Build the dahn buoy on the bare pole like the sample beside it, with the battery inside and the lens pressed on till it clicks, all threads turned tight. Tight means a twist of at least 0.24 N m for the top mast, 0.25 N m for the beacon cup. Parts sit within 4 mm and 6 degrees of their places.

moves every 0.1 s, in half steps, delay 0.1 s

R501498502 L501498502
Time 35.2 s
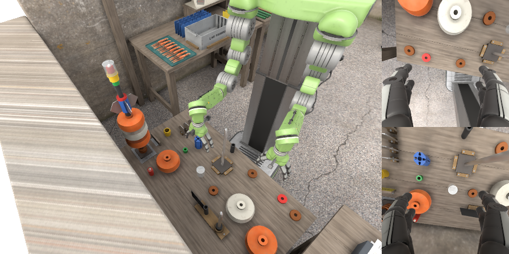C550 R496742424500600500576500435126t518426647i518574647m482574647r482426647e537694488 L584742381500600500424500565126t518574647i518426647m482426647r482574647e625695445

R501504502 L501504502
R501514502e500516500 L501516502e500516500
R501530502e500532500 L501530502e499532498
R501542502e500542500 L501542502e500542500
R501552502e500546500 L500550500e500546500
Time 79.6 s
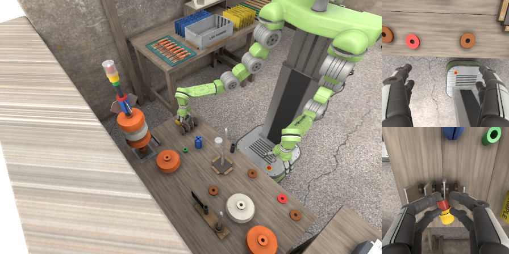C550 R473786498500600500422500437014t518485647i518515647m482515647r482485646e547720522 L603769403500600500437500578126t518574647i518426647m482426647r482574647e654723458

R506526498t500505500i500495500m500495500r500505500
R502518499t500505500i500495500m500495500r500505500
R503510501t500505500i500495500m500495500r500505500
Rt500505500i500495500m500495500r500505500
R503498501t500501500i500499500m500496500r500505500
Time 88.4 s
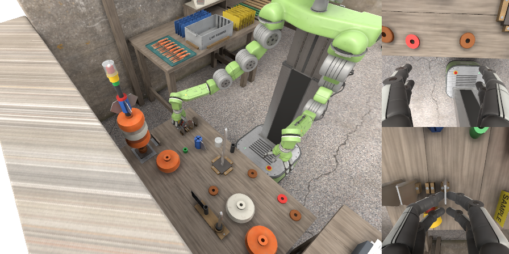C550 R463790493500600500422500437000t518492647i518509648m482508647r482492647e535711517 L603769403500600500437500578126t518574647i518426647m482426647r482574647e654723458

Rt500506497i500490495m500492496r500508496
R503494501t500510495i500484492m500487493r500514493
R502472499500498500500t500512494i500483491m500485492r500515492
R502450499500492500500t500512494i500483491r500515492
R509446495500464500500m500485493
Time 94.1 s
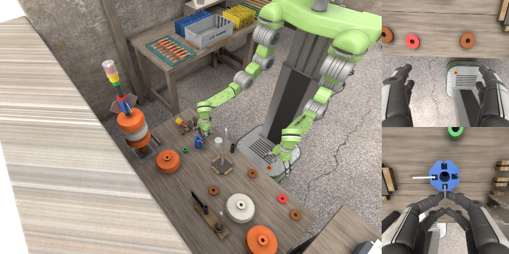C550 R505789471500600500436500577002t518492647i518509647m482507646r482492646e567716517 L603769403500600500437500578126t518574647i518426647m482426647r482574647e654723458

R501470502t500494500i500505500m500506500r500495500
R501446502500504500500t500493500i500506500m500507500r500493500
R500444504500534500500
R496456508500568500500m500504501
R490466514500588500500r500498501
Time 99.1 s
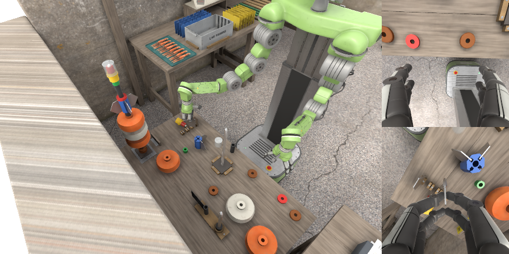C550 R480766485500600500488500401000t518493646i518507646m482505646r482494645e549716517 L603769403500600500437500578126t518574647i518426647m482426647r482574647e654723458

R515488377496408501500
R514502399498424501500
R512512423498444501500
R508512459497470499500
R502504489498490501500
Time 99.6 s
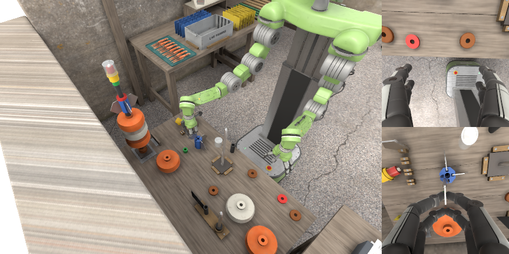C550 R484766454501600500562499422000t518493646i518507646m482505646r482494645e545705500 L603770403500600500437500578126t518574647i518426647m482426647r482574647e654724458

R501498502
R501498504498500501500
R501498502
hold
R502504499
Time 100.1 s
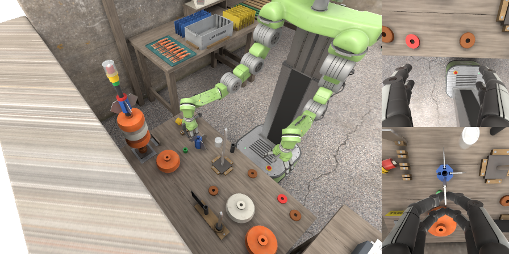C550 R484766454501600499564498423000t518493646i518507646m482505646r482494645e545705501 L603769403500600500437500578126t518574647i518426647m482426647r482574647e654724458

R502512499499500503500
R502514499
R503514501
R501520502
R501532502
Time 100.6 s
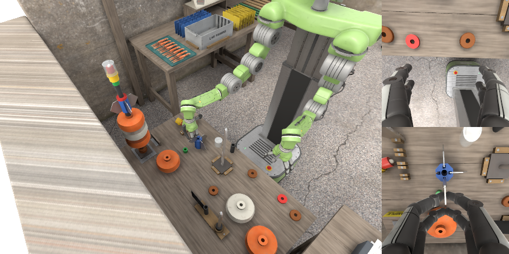C550 R484769453500600498564499423000t518493646i518507646m482505646r482494645e545707501 L603769403500600500437500578126t518574647i518426647m482426647r482574647e654724458

R501548502
R503562501
R503562501
R503552501
R503536501
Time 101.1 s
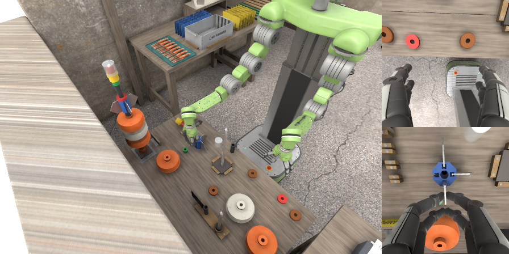C550 R484783453501600499564499423000t518493646i518507646m482505646r482494645e545709500 L603770403500600500437500578126t518574647i518426647m482426647r482574647e654724458

R503520501
R501508502
hold
hold
hold
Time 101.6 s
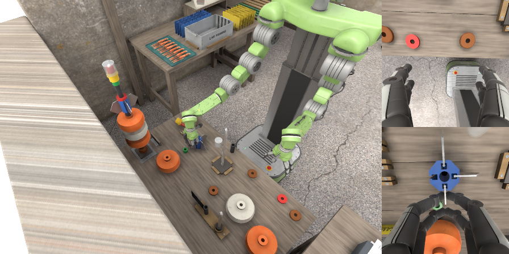C550 R484788453500600498564499423000t518493646i518507646m482505646r482494645e544709500 L603770403500600500437500578126t518574647i518426647m482426647r482574647e654724458

R503500501t500506497i500491496m500493496r500507497
Rt501500500i500499500m500499500r500501500
Rt500499500i500501500m500501500r500499500
Rt500499500i500502500m500501500r500498500
Rt500498500i500502500m500502500r500498500
R501494502t500497500i500503500m500502500r500498500
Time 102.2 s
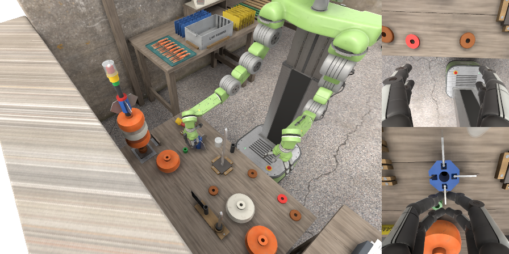C550 R484789453500600498564499423003t518491647i518510647m482507646r482492646e544709500 L603770403500600500437500578126t518574647i518426647m482426647r482574647e654724458

R501468502500502500500t500493500i500506500m500508500r500493500
R501444508500508500500
R506440545502532499500r500495501
R512450585501558497500i500502500
R514462614501580497500
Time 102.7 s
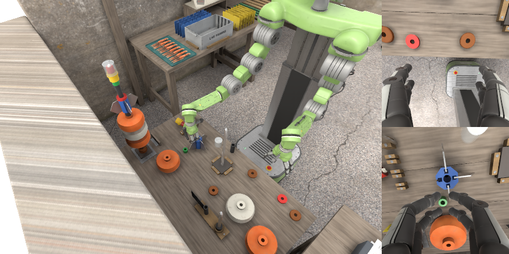C550 R484778459500600499551499414015t518484647i518515647m482515646r482485646e547711503 L603770403500600500437500578126t518574647i518426647m482426647r482574647e654724458

R511474628501594497500m500501500r500499500
R508494631501602497500
R505510628503604497500
R505524628504602499500
R504534626504596499500
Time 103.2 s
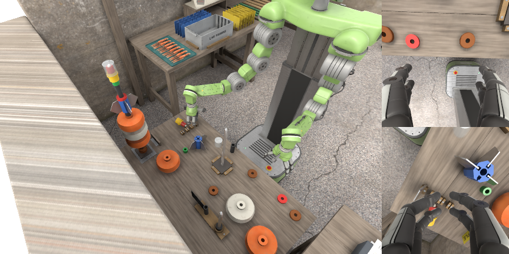C550 R487775493500600499465499406016t518484647i518516647m482516646r482484646e557721521 L603769403500600500437500578126t518574647i518426647m482426647r482574647e654724458

R506542604502578499500
R505542577502558499500
R504526541502532499500
R502508512
hold
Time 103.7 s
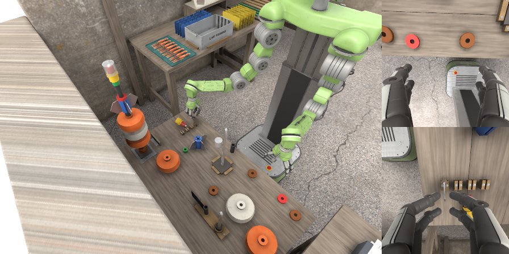C550 R488784513501600499422500438016t518484647i518516647m482516646r482484646e562727530 L603769403500600500437500578126t518574647i518426647m482426647r482574647e654724458

hold
R503512501t500503500i500497500m500498500r500503500
R503526501503500501500t500506500i500494500m500496500r500505500
R503528501
R502518499t500506500i500494500m500496500r500505500
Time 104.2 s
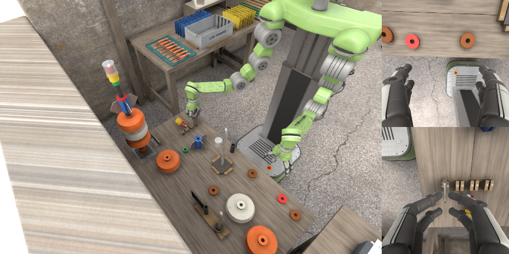C550 R488789513500600501422501438006t518489647i518511647m482513646r482488647e563728530 L603769403500600500437500578126t518574647i518426647m482426647r482574647e654724458

R502508499t500506500i500494500m500496500r500505500
Rt500506500i500494500m500496500r500505500
Rt500501499i500499499m500496500r500505500
R503500501t500500499m500496500r500504500
Rm500496500
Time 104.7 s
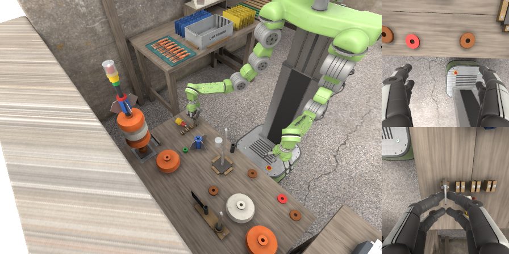C550 R488790513500600501422501438001t518492647i518509647m482508647r482494647e563728530 L603769403500600500437500578126t518574647i518426647m482426647r482574647e654724458

Rt500507498i500491497m500495498r500506497
R500484500t500511496i500485494m500489494r500512494
R500458500t500514494i500480491m500485491r500516491
R499436485498498501500
R497426463m500486493
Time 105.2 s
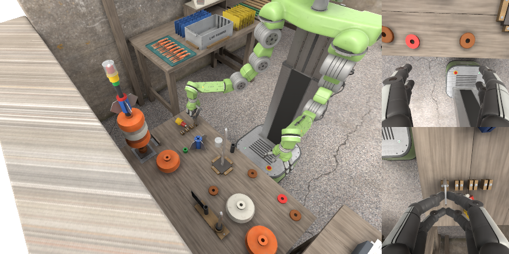C550 R487782512500600500422500437000t518494647i518508647m482506645r482495646e562727530 L603769403500600500437500578126t518574647i518426647m482426647r482574647e654724458

R496430431501498502500
R496440403501498502500
R496450386498498501500
R497456382498498501500
R499466392498496501500
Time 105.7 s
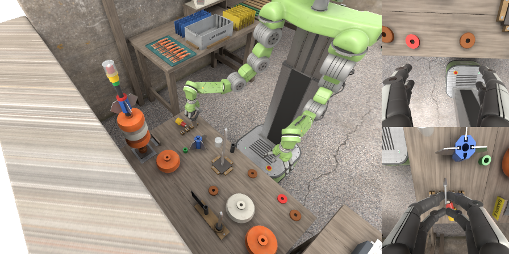C550 R486767486498600500423499436000t518494647i518508647m482506645r482495646e555720519 L603770403500600500437500578126t518574647i518426647m482426647r482574647e654724458

R500484413
R500496442
R501498474
hold
hold
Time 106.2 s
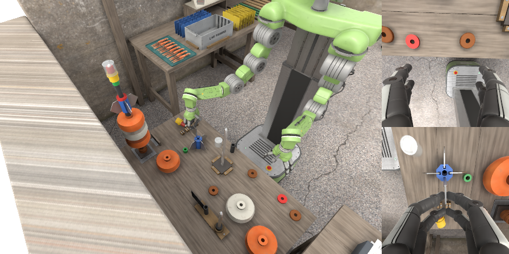C550 R486765473498600500424499435000t518494647i518508647m482506645r482495646e552717512 L603770403500600500437500578126t518574647i518426647m482426647r482574647e654724458

hold
hold
R501508504
R500514504
R499516503500498500500
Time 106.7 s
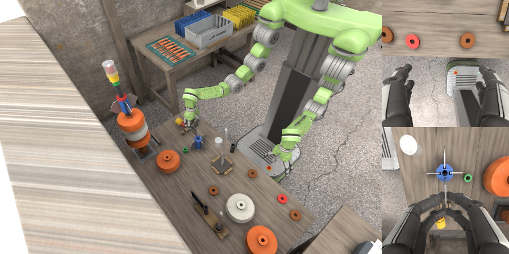C550 R486767473498600500424498435000t518494647i518508647m482506645r482495646e552718512 L603770403500600500437500578126t518574647i518426647m482426647r482574647e654724458

R501516502
R501522502
R501530502
R503548501
R502562499
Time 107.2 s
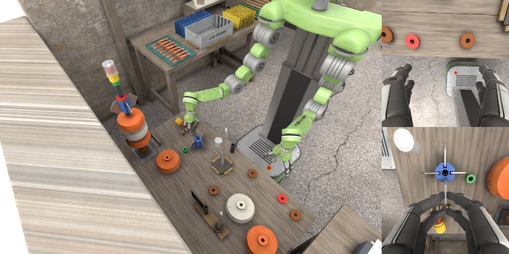C550 R485776473499600500425499434000t518494647i518508647m482506645r482495646e552720513 L603769403500600500437500578126t518574647i518426647m482426647r482574647e654724458

R502562499
R501552502
R501536502
R503522501
hold
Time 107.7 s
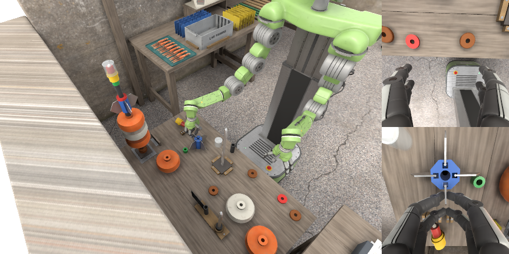C550 R485788473499600500425499434000t518494647i518508647m482506645r482495646e553722513 L603769403500600500437500578126t518574647i518426647m482426647r482574647e654724458

hold
hold
R501500502t500507497i500490496m500493497r500508497
R501502502t501500500i500499500m500499500r500501500
Rt500499500i500501500m500501500r500499500
Rt500498500i500501500m500501500r500498500
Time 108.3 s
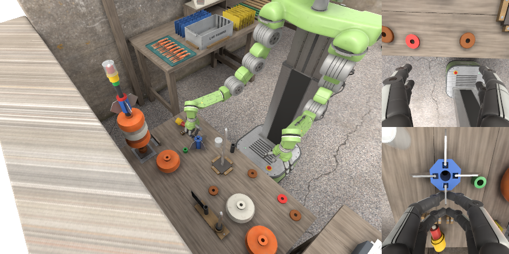C550 R485789473498600499425498434000t519493647i518509647m482507646r482494647e553722513 L603769403500600500437500578126t518574647i518426647m482426647r482574647e654724458

R502498499t500498499i500502499m500502499r500498499
R502494499t500497499i500502499m500502499r500498499
R501472502t500492499i500508499m500509500r500492500
R498452507501500502500t500487500i500512500m500514501r500486501
R488456532507496508500t500484500i500516500m500518501r500482501
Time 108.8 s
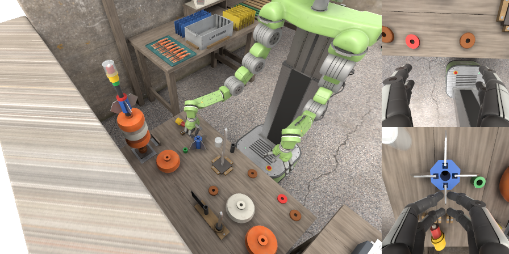C550 R485785473498600499425498434012t519486646i518514646m482513646r482489646e553722513 L603770403500600500437500578126t518574647i518426647m482426647r482574647e654724458

R475472560513490517500t500483500i500518500m500520500r500481500
R465492585519484523500t500483500i500518500m500520500r500481500
R458508599526480529500m500513500r500486500
R456522601531480531500m500506500
R458532594531480531500
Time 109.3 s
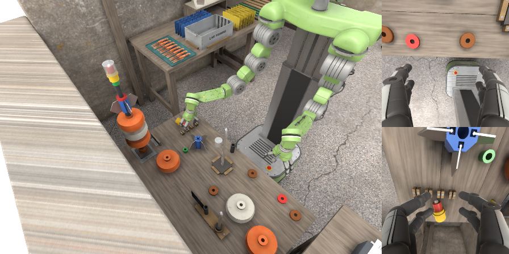C550 R476782493478597514434496425059t519462646i518537647m482539646r482463647e559726520 L603769403500600500437500578126t518574647i518426647m482426647r482574647e654724458

R464542571526484524500
R472546545520488518500
R486530520510494511500
R498512505
hold
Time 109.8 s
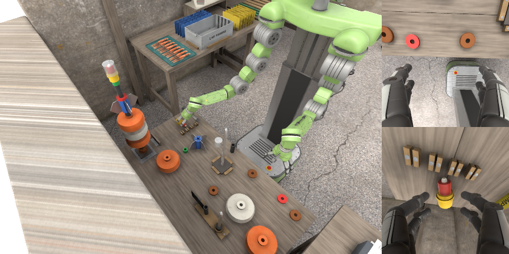C550 R468791508462588526443500418061t519461646i518538647m482539646r482461647e562729523 L603769403500600500437500578126t518574647i518426647m482426647r482574647e654724458

hold
R494522507
R485544512501500502500
R481548513
R485538512
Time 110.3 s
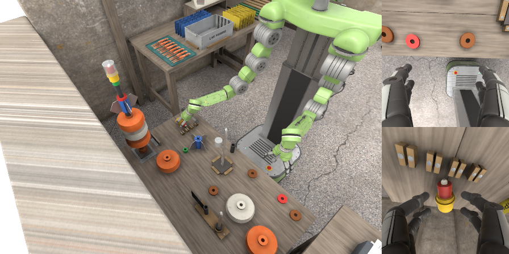C550 R466797509460588527443500418061t519461646i518539647m482539646r482461647e560729522 L603769403500600500437500578126t518574647i518426647m482426647r482574647e654724458

R491524510
R496512506
R499504503
hold
hold
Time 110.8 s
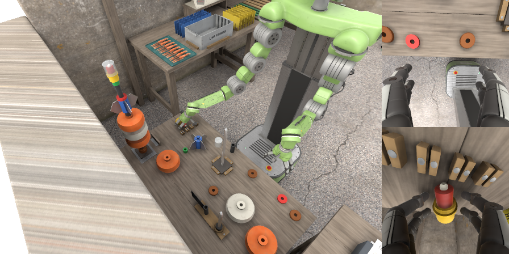C550 R464802511460588527443500418061t519461646i518539647m482539646r482461647e558728522 L603769403500600500437500578126t518574647i518426647m482426647r482574647e654724458

Rt500503500i500497500m500497500r500503500
Rt500508500i500492500m500492500r500508500
Rt500512500i500488500m500488500r500512500
Rt500512500i500488500m500488500r500512500
Rt500512500i500488500m500488500r500512500
Rt500505500i500495500m500490500r500501500
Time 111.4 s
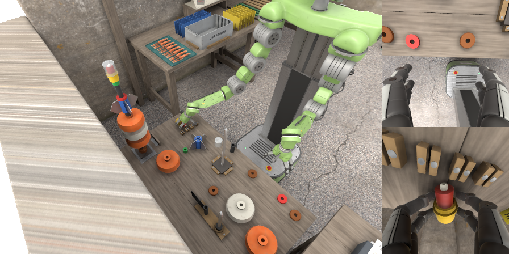C550 R464802511460588527443499418033t519476647i518525647m482527647r482473647e558728522 L603769403500600500437500578126t518574647i518426647m482426647r482574647e654724458

Rt499500500i500495500m500501500
Rt500505498i500493498m500492497r500510497
Rt500514495i500481493m500481493r500524492
Rt500523491i500472487m500468487r500534486
Rt500523490i500469485m500466485r500535485
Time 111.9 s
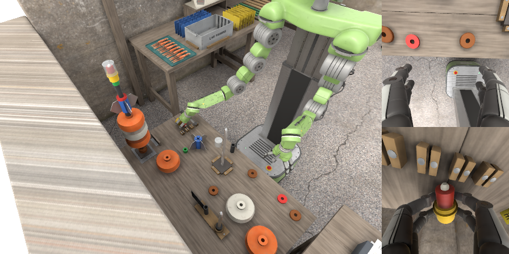C550 R464802511460588527443500418025t518479646i518521646m482526646r482474646e558728522 L603769403500600500437500578126t518574647i518426647m482426647r482574647e654724458

hold
Rt500521491m500466485
hold
hold
R502480499
R502462499502496499500
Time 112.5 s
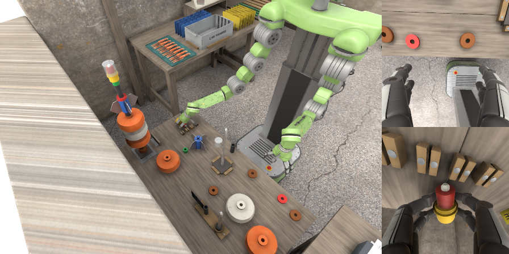C550 R464801511460588527443500418025t519480646i518521646m482526646r482475646e558729522 L603770403500600500437500578126t518574647i518426647m482426647r482574647e654724458

R501456502514478497500
R504462505526456497500
R505468509538436494500
R509474512550426492500
R509478514557424492500
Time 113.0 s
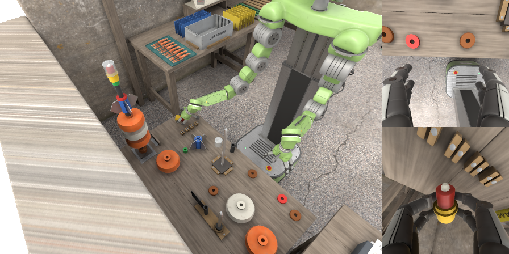C550 R464792512451582531485527405025t518480646i518521646m482526646r482475646e565731524 L603769403500600500437500578126t518574647i518426647m482426647r482574647e654724458

R510482516558424489500
R509484518560426489500
R511488519564428489500
R511490519566430488500
R512496521568432488500
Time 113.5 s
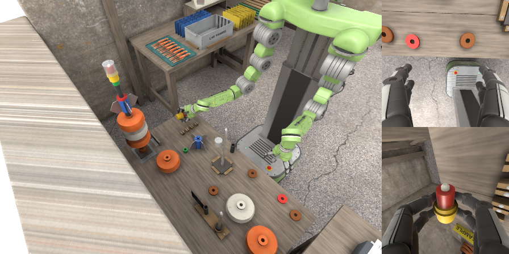C550 R466788517436569535546570446025t518480646i518521646m482526646r482475646e575734528 L603769403500600500437500578126t518574647i518426647m482426647r482574647e654724458

R511498519571436489500
R514504520574438488500
R514508520576440487500
R514510520576444487500
R513514519579448488500
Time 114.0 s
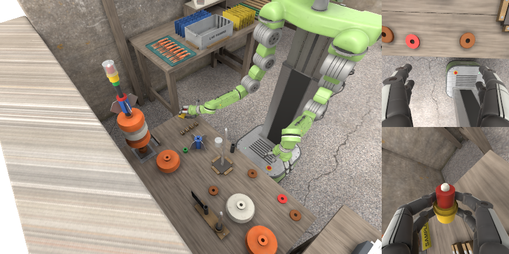C550 R469789522423552536563571532025t518480646i518521646m482526646r482475646e584735532 L603769403500600500437500578126t518574647i518426647m482426647r482574647e654724458

R513516519581450487500
R511520517583454489500
R511522517583458489500
R509524512573466490500
R507522506561474492500
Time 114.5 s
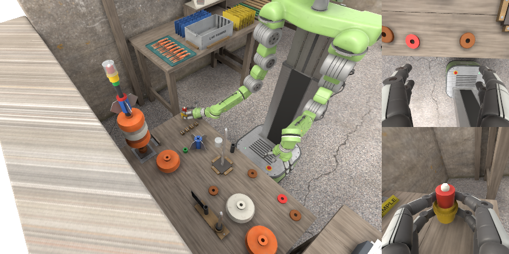C550 R471795527413535535542515589024t518480646i518521646m482526646r482475646e587737534 L603769403500600500437500578126t518574647i518426647m482426647r482574647e654724458

R503512503535484496500
hold
R501498502501500502500
hold
hold
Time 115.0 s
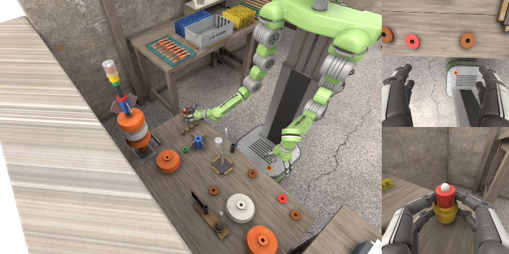C550 R471796527411530534536500593024t518480646i518521646m482526646r482475646e586737534 L603769403500600500437500578126t518574647i518426647m482426647r482574647e654724458

R503506501
R503512501498500501500
R503512501
R500508500
hold
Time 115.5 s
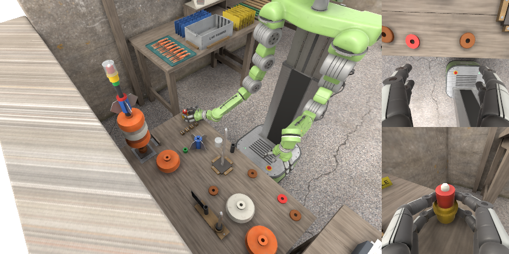C550 R471799527411530534536500593024t518480646i518521646m482526646r482475646e585737533 L603769403500600500437500578126t518574647i518426647m482426647r482574647e654724458

R503500501
hold
hold
Rt500515494i500476490m500473490r500526491
Rt500505499i500491498m500490498r500509498
Rt500499500i500501500m500501500r500499500
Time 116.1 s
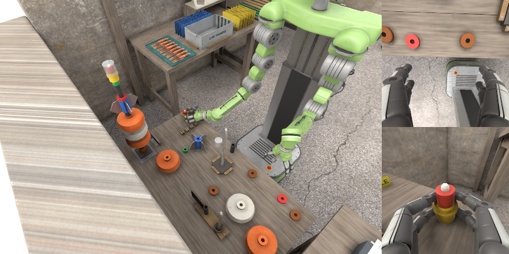C550 R472799527411531534536501593025t518480646i518521646m482526646r482474646e585737533 L603769403500600500437500578126t518574647i518426647m482426647r482574647e654724458

Rt500499500m500501500
Rt500499500i500502500m500502500r500499500
Rt500498500i500502500m500502500r500499500
Rt500493500i500507500m500505500r500495500
Rt500485500i500512500m500510500r500489500
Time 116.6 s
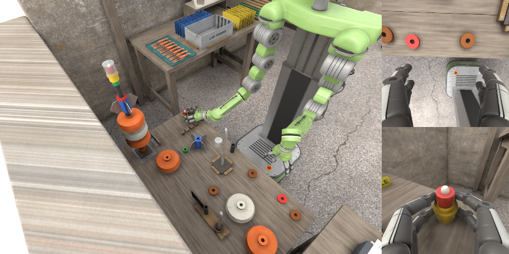C550 R472799527411530534536501593031t518477646i518524646m482529647r482472647e585737533 L603769403500600500437500578126t518574647i518426647m482426647r482574647e654724458

Rt500485500i500514500m500511500r500488500
Rt500491500m500507500r500493500
Rm500502500
Rt500499500
hold
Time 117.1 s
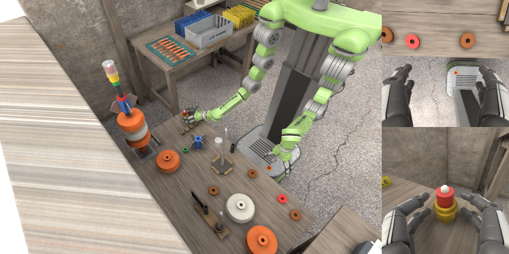C550 R472799527411530534536501593061t518462646i518538646m482539647r482461647e585737533 L603769403500600500437500578126t518574647i518426647m482426647r482574647e654724458

hold
R523492492 L506512470497514492500t500494500i500506500m500506500r500494500
R547482483 L511528436496532482500t500489500i500511500m500511500r500489500
R556460479 L516538411494546472500t500489500i500512500m500512500r500488500
R548436480 L524540397494556466500t500491500i500511500m500511500r500489500
R514412493501502502500 L532540395498562460500t500494500i500511500m500511500r500489500
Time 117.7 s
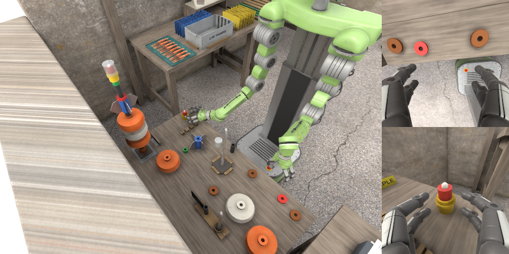C550 R481793524411531534536501593062t518461646i518539646m482539647r482461647e596736538 L605776388514599495460510591108t518562647i518438647m482438647r482562647e645726447

R476394509501504502500 L537540399500562460500t500495500i500511500m500511500r500489500
R452386520500506500500 L542542399504560460500t500495500i500511500m500511500r500489500
R446390522500506500500 L544544399508556459500t500493500i500510500m500510500r500490500
R443394525501506502500 L544548399510552458500t500492500i500504500m500504500r500496500
R445400529501506502500 L544550405510546462500t500491500i500503500m500503500r500497500
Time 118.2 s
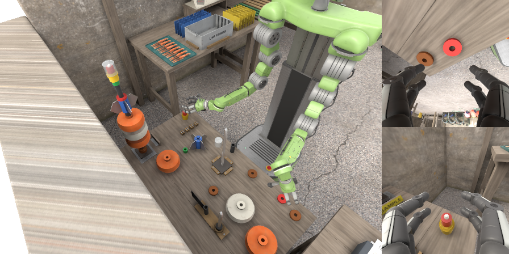C550 R472766527412531537539501592062t518461646i518539646m482539647r482461647e594733537 L617788360545588485516509598083t518552647i518454647m482454647r482546647e633726429

R454412525 L537546422506532476500t500499500i500507500m500507500r500493500e477486443
R466432517e472482489 L528542443502516489500t500483499i500532494m500532494r500468494e485488452
R483460511500502500500 L515526471t500499500i500500499m500500499r500500499e492492473
L505506492498504501500t500499499i500492500m500492500r500509500
Lt500505500i500484502m500484502
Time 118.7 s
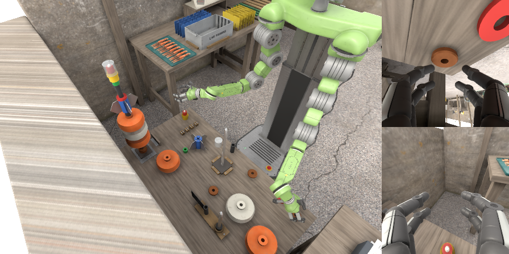C550 R463748531413531539542500591062t518461646i518539646m482539647r482461647e589730535 L624797344555581480535499594051t518539647i518472645m482472645r482528645e629722418

R501500502
hold
R500500500
R500500500
R500500500
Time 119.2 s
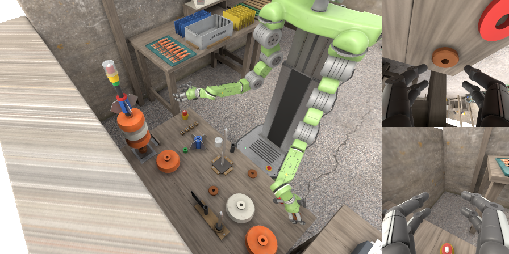C550 R463748531413531540542500591062t518461646i518539646m482539647r482461647e588730535 L624798344555581479536500593071t518544647i518457647m482457647r482544646e630723419

hold
R501500502
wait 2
L500512500500498500500t500495500i500506500m500506500r500494500
L499526498t500489500i500511500m500511500r500488500
L500526500500498500500t500488500i500512500m500512500r500488501
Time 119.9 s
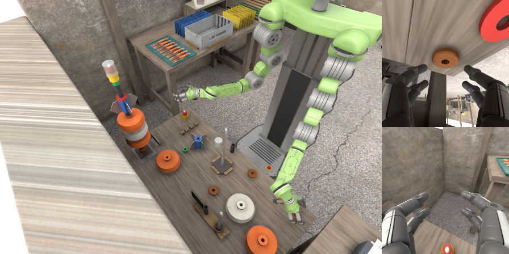C550 R462749531413531540542500591062t518461646i518539646m482539647r482461647e588730535 L624800344555581479536500593066t518541647i518459647m482459647r482541646e628721417

L501518502t500488500i500512500m500512500r500488500
L501508502t500498500i500501500m500501500r500499500
Lt500495498i500508498m500505498r500495498
Lt500490497i500515497m500511497r500489497
Lt500487496i500519495m500516495r500485496
